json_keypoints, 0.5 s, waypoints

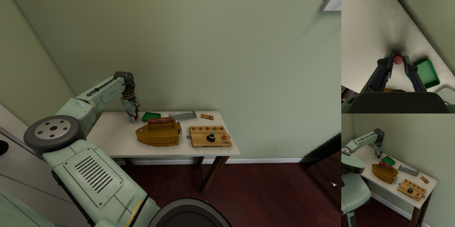R 643 435 37, 0 0 -100, 92 -38 0, 27. Base. Camera 234 31 521, 70 28 -66, 37 -93 0
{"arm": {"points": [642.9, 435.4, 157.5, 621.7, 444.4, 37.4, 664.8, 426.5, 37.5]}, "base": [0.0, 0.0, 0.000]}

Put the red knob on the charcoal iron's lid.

{"arm": {"points": [639.0, 431.1, 172.8, 619.6, 437.8, 52.7, 659.0, 424.5, 52.8]}, "base": [0.1, 0.1, 0.000]}
